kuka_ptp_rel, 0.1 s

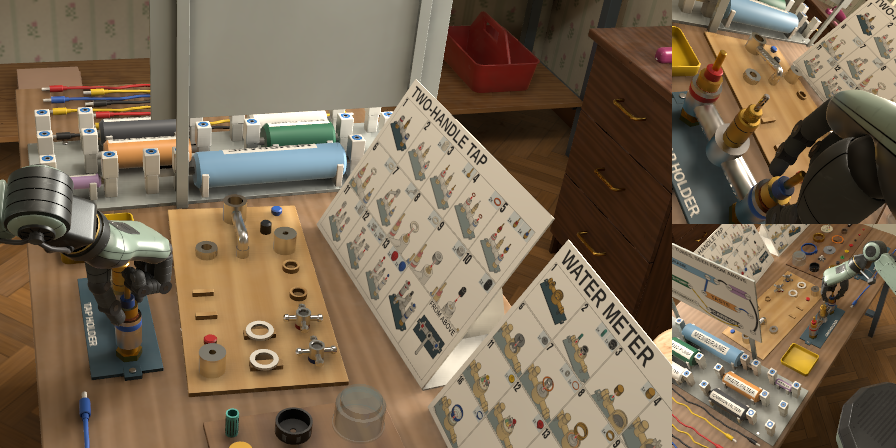R joints 8 -7 117 31 -84 -50, 475 67 98, 3 4 -100, 70 71 5, 14, tips 13 32 149, 29 77 150, 8 54 84, -13 50 74. Torso joints 757. Base. Camera 620 -978 929, 10 83 -55, 99 -6 9

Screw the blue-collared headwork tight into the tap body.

GRIP(1.4)
SET_thumb({thumb_x 1.4, thumb_y 2.2, thumb_z 0.2})
SET_index({index_x -0.2, index_y -1.8, index_z 0.2})
